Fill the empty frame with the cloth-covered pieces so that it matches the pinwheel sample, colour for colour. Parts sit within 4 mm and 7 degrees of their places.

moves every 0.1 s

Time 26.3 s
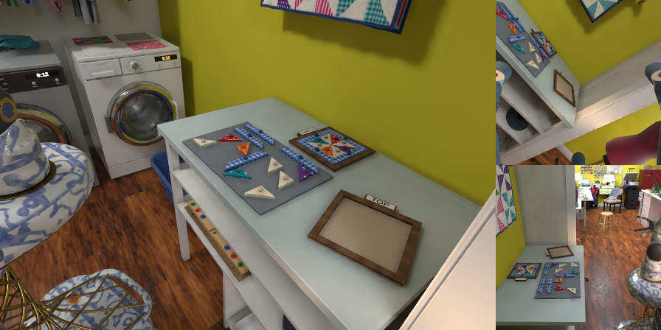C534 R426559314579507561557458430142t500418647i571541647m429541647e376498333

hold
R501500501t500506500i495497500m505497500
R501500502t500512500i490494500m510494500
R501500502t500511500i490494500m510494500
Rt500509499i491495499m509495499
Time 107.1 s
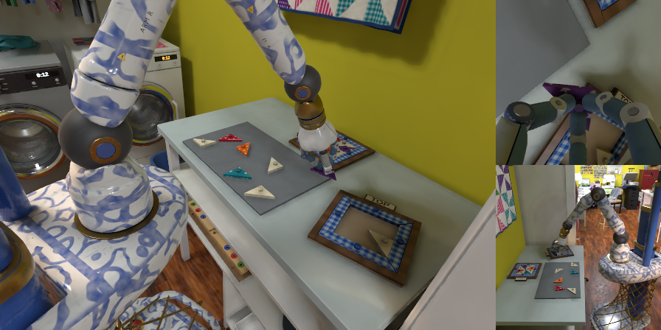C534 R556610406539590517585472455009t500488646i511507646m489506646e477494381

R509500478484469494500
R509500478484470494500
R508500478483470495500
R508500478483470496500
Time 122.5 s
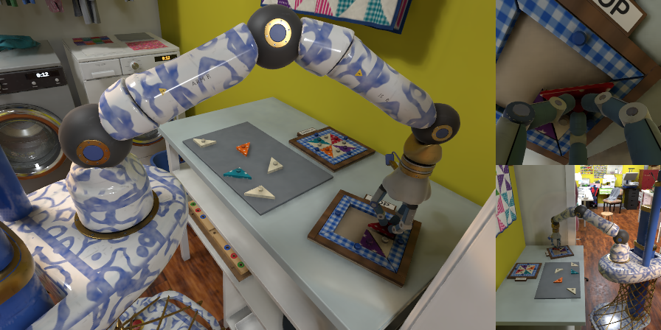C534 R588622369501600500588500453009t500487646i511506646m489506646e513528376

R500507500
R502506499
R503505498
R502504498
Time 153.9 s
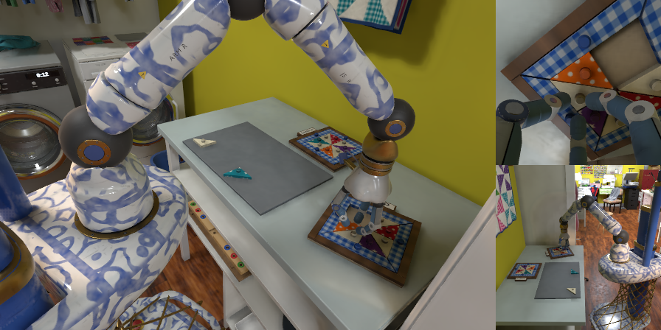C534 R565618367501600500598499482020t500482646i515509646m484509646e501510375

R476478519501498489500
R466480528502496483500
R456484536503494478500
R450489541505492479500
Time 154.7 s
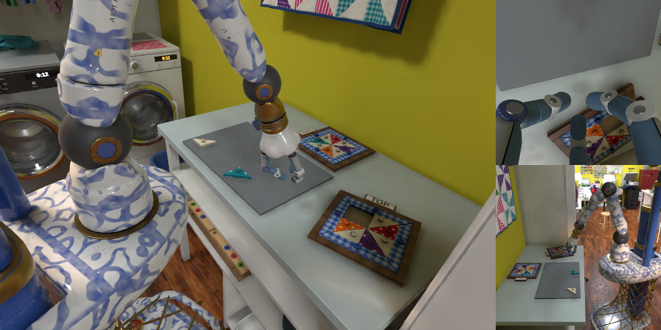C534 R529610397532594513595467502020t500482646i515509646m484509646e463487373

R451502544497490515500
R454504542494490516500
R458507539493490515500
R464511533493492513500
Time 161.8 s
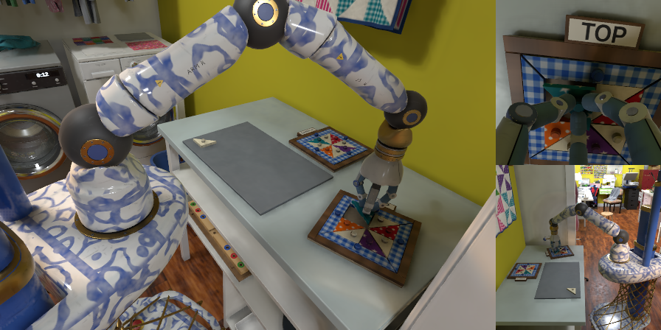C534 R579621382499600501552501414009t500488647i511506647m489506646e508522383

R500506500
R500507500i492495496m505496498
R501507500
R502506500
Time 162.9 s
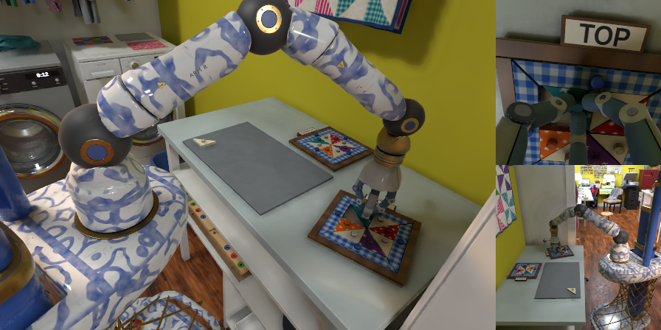C534 R580625382500600501552501414010t500487647i511507647m489506647e509524383

Rt500498500i502501500m498501500
Rt500498500i502501500m498501500
Rt500497500i503502500m497502500
Rt500494500i505503500m495503500
Rt500494500i505503500m495503500
Rt500495500i505502500
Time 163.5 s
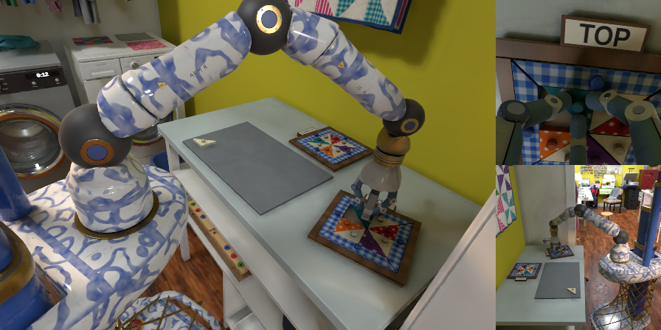C534 R580626382500600501552501414020t500482646i515509646m484509646e509525383

Rt500497500
R500497500t500499500i501500500
R500491500t500503499i496498499m503498499
R497484501t500506498i493496497m507496497
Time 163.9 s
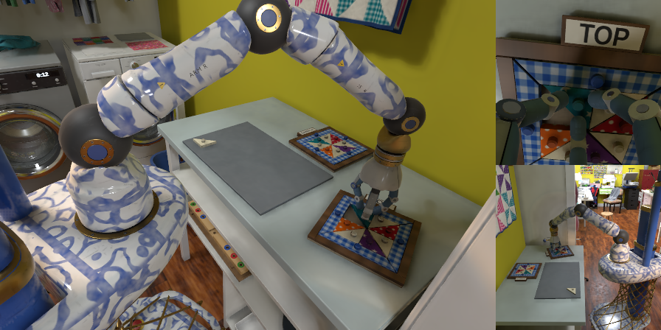C534 R580624382499600501552501414023t500480646i517510646m483510646e509524383

R493479504500500499500
R486477511500500495500t500498501i502501501m499501501
R477478517500499490500t500500501i499500500m501500500
R466480524501497485500t500498502i503502503m496502503
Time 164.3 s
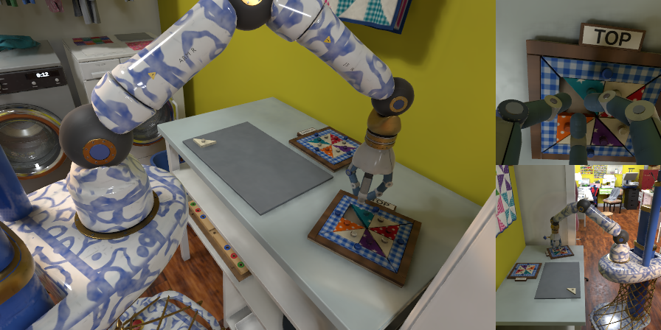C534 R575615386507600501552497415016t500483646i514508645m487508645e500513385

R456484530502496480500t500499501i502501502m497502502
R450489535503494478500
R447493537504493478500
R447497537505493481500
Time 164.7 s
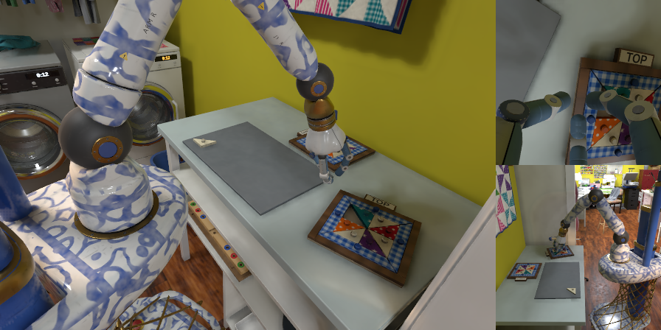C534 R555610400537593508556484419020t500482647i515509647m484509647e475495385

R448500536505493487500
R448500537505492493500
R449500537504492499500
R450500537503492503500
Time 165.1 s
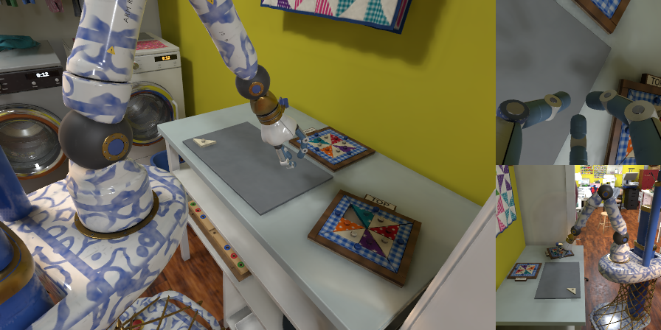C534 R533610416547586519562483424020t500482647i515509647m484509647e461489384

R450500538501491507500
R450500538501491509500
R451499538501492509500
R451499538501492507500
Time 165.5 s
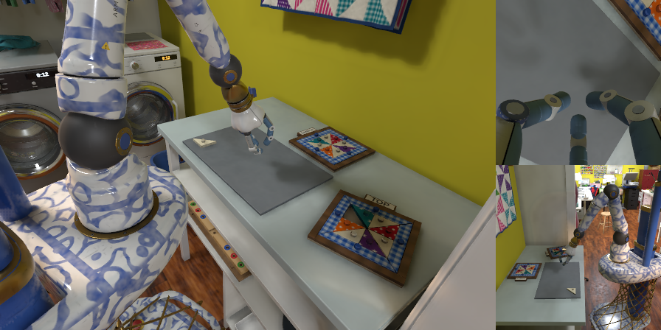C534 R514610429537590525572490431020t500482647i515509647m484509647e451488387

R450499538501492506500
R450500538500492507500
R451502538497492509500
R453504536493492510500
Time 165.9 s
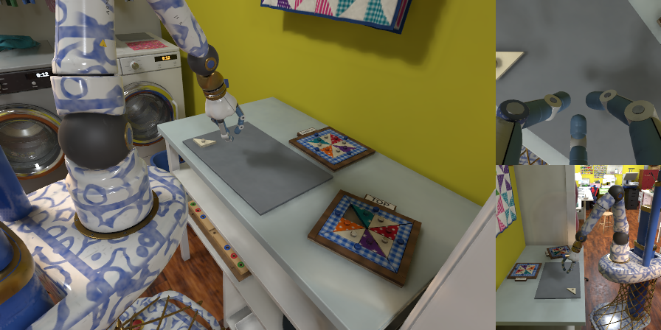C534 R490610447523593527580497441020t500482647i515509647m484509647e441489392

R457507533490492511500
R464510529487494512500
R471514525485495512500
R478516519486496509500
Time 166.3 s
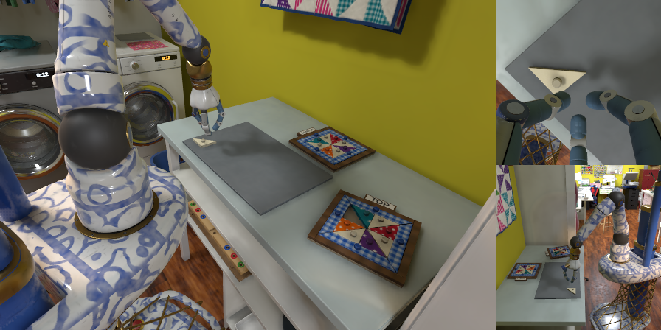C534 R473615459506599510586500449020t500482647i515509647m484509647e436496405

R485515512490498506500
R492511507495499504500
R497507503
R499504501500500501500
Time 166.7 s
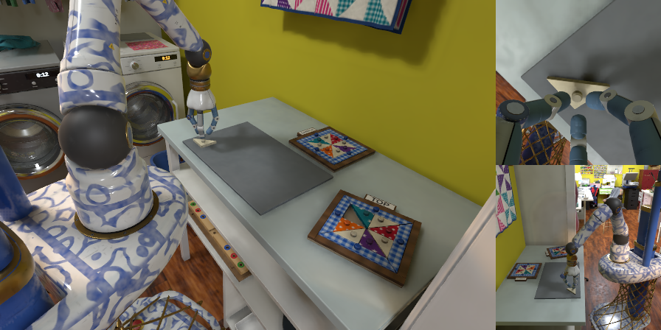C534 R469620462500600500587500450020t500482647i515509647m484509647e435502413

hold
hold
hold
R500504498
R500508498
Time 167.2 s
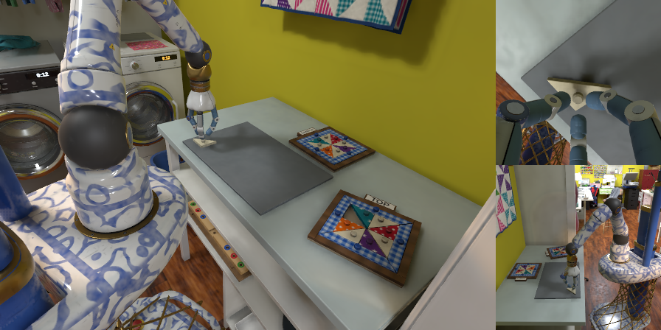C534 R469621462500600501587500450020t500482647i515509647m484509647e435502413

R500510498
R500509499
R500508500
R500506500
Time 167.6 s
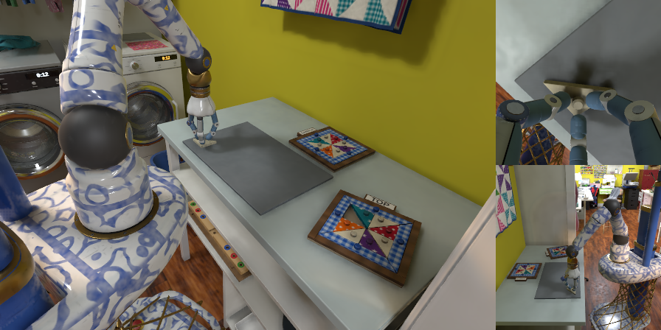C534 R469624461500600500587500450020t500482647i515509647m484509647e436504415

hold
hold
hold
Rt500505500i495497500m504497500
hold
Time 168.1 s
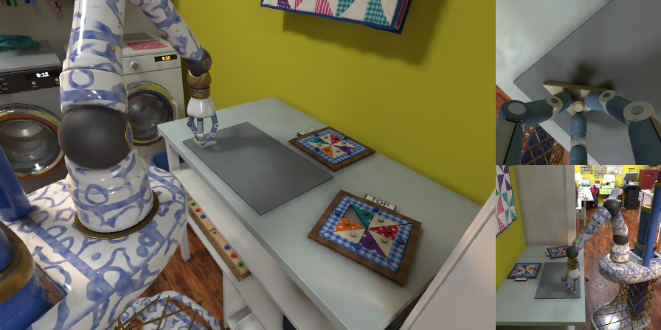C534 R469625461500600501587500450018t500483647i515508647m485509647e436504415

Rt500505500i495497500m505497500
Rt500501500i495497500m505497500
Ri500500499m505497500
Rt500504498i496498498m504498498
Rt500508496i492496495m506497495
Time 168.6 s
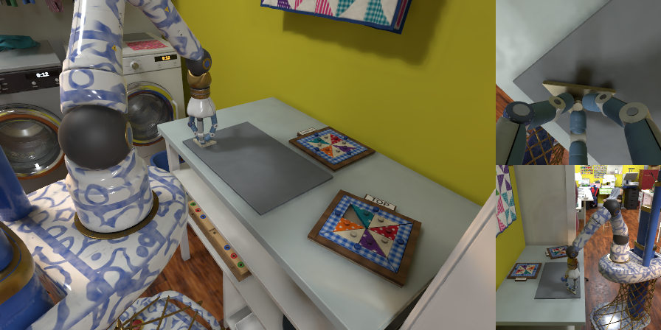C534 R469625461500600501587500450010t500486647i511507647m490506647e436504415

Ri491495496
Rt500505498i494495497m505497497
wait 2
R500494500t500505498
R500487500
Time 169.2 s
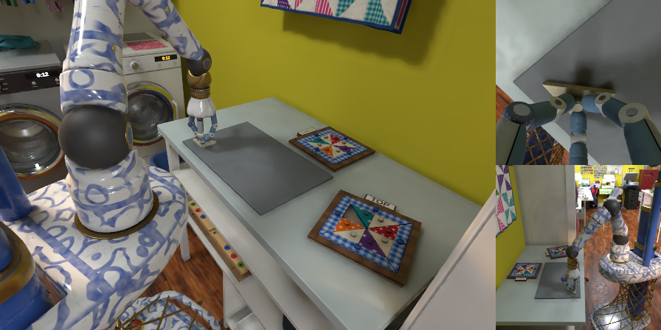C534 R469624461500600501587500450009t500487647i511507647m490506646e436504415

R501481499t500506497i494495496m505496497
R503479497
R511478491502501498500
R519480484505502496500m506496497
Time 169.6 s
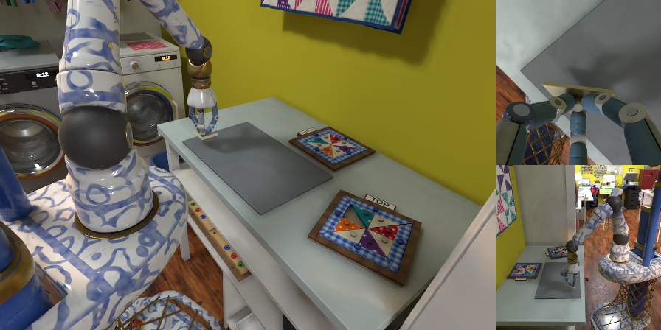C534 R471616460501600502586500450009t500487647i511506646m490506646e436499409

R528483475508506492500
R536487468510510489500
R542491463511513487500
R546495460511516487500
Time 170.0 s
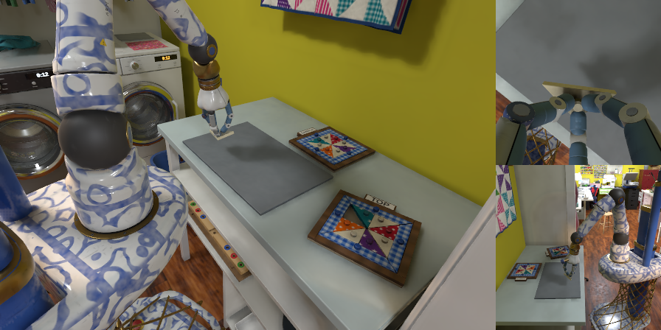C534 R486610448516598515579497439009t500487647i511506646m490506646e438491396

R548498459509518488500
R548499459507519489500
R548500461504519490500
R549501461503519492500
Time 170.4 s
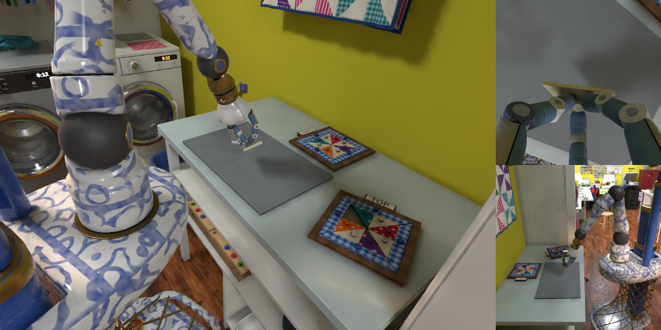C534 R506609432535592519560494420009t500487647i511506646m490506646e442489391

R549501460502519493500
R550501459502519493500i494494496m505496497
R549501460503519491500
R549501460503519490500
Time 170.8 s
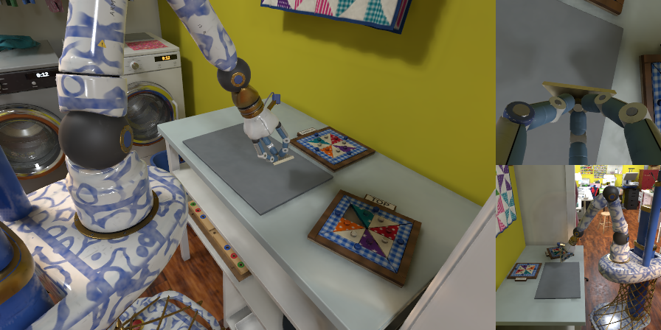C534 R527610415548587512535493407009t500487647i511506646m490506646e451490392

R549501460502519494500
R549501460502519499500
R550502461502518507500
R549502461502518514500
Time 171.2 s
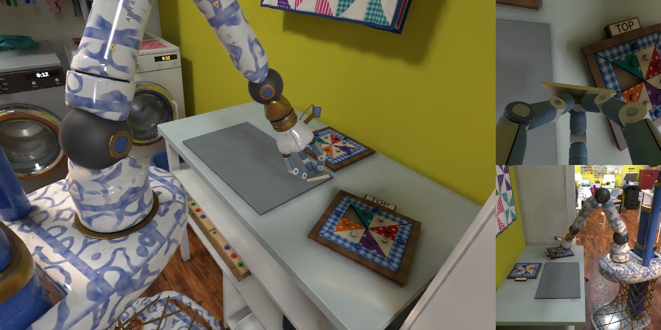C534 R548610399550586501509496400009t500487647i511506646m490506646e465494393

R546505463504517520500e549521499
R541508468505516523500e555528496
R535512473505514524500
R528515479505511523500
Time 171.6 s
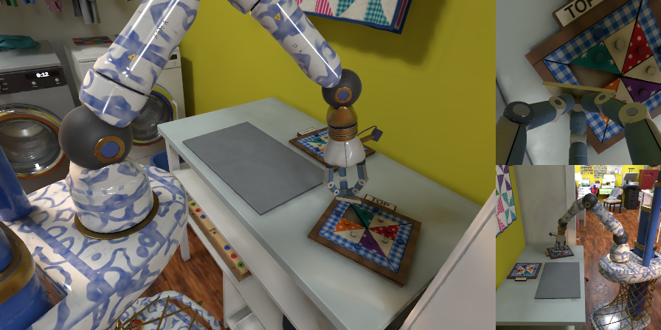C534 R564613386524597497488500401009t500487647i511506646m490506646e487506393

R519515486504506517500
R511512490503503511500
R505508496
R502505499
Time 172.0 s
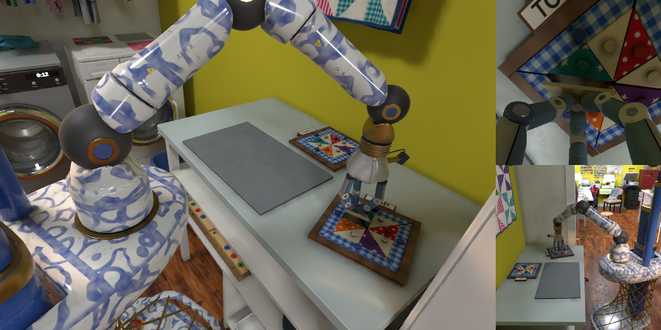C534 R571619381501600501479501402009t500487647i511506646m490506646e501517390

R500502500500500500500
hold
hold
R500502500
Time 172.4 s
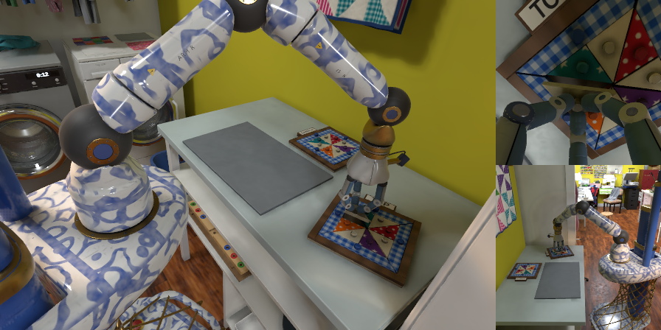C534 R571620381501600501479501402009t500487647i511506646m490506646e501517390

R500505500
R500507500
R500506500
R500507500500501500500
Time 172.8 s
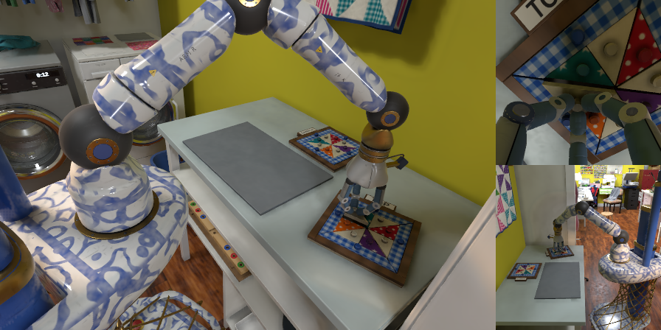C534 R571622381501600501479501402009t500487647i511506646m490506646e502518390

R500507500
R500507500
R499505500
R499504500
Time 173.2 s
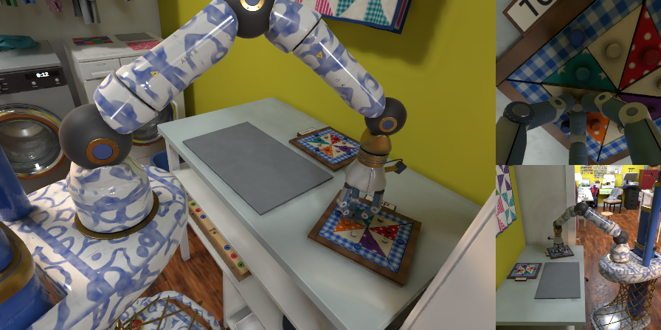C534 R571625381501600500478501402009t500487647i511506646m490506646e503519390

R500503500
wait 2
Rt500505498i496495498m503497498
Rt500502499i499498499m501499499
Rt500499500i501500500m499500500
Rt500498500i501501500m499501500
Rt500498500i502501500m498501500
Rt500497500i502501500m498501500
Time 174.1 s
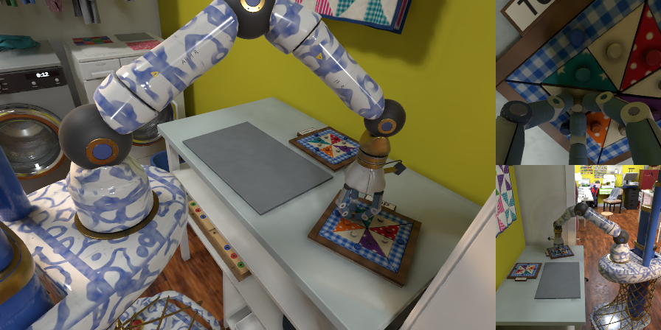C534 R571626381501600501478501402013t500485646i512507646m488507646e503520390

Rt500496500i504502500m497502500
Rm497502500
Rt500497500i504502500m497502500
hold
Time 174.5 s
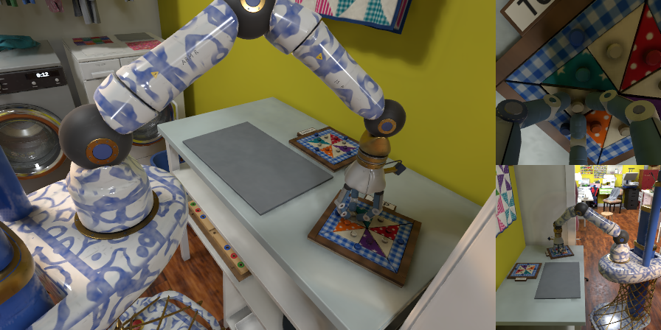C534 R571626381501600501478501402019t500482646i515509646m485508646e503520390

R500499500t500498501
R500494500t500499501m499501501
R500487500t500502499i497498499m503499499
R499479500t500506497i493496497m506496497
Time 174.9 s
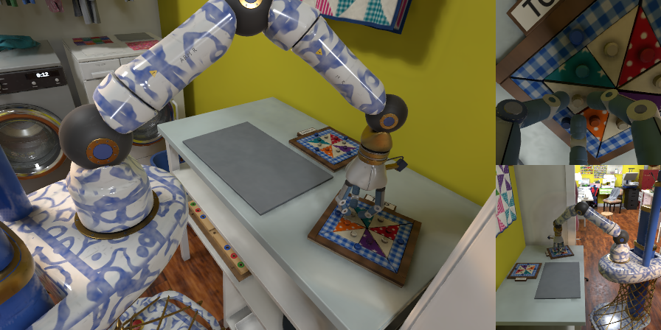C534 R571622381501600501478501402019t500482646i515509646m486508646e502519390

R497474500t500501500i500500501m499500500
R492470499500500497500t500501500i499500500m501500500
R487469498501500493500t500498502i503502502m496502502
R481468497502500488500
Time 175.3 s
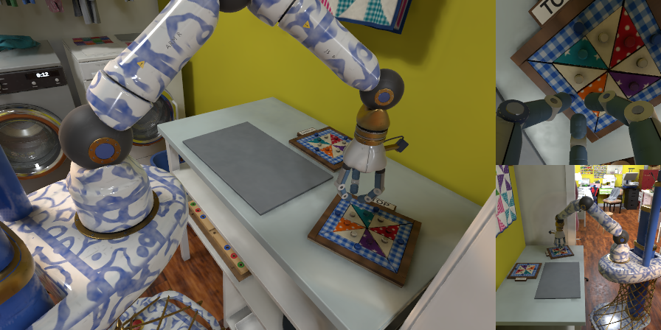C534 R567610380508600502478504402018t500483646i514508646m486508646e494509389

R475470496502500484500
R470473495502500483500
R468475495502500483500
R468480495502500484500
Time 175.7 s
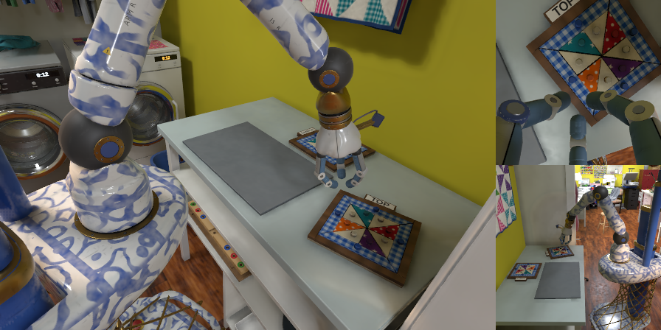C534 R555598378533594506480513403020t500482647i515509647m484509646e473492381

R469484495502500485500
R473488496502500487500
R479492497502500489500
R486496498501500493500
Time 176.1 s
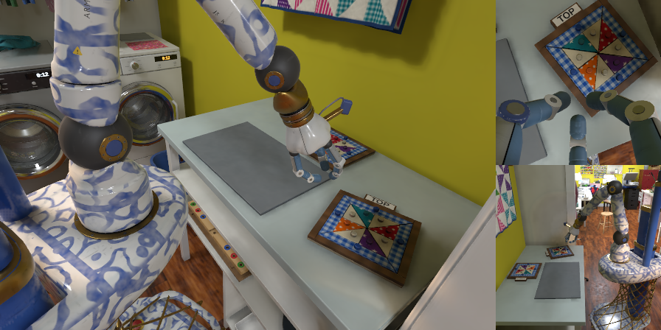C534 R545594376550586509483520403020t500482647i515509647m484509646e455485368

R492498499
R497500500
hold
hold
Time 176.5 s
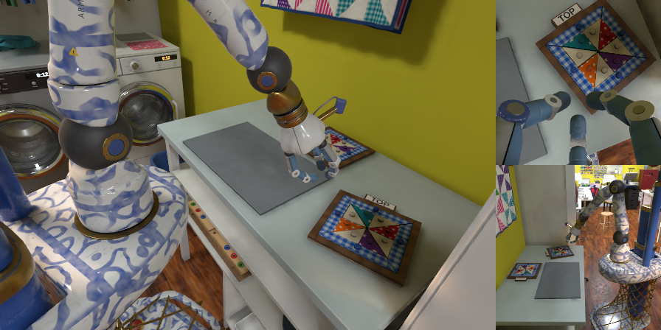C534 R544593376551586509484520403020t500482647i515509647m484509646e453484365

hold
hold
hold
hold
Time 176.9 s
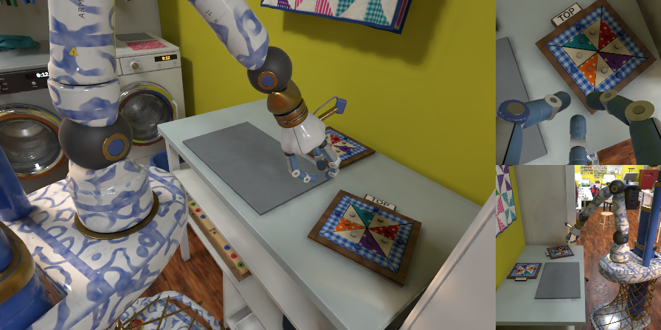C534 R544593376551586509484520403020t500482647i515509647m484509646e453484365

hold
hold
hold
hold
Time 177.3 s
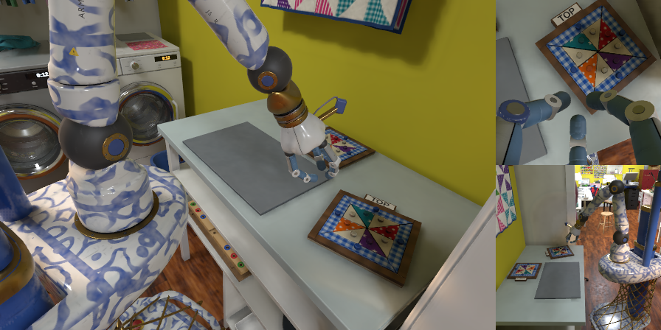C534 R544593376551586509484520403020t500482647i515509647m484509646e453484365

done
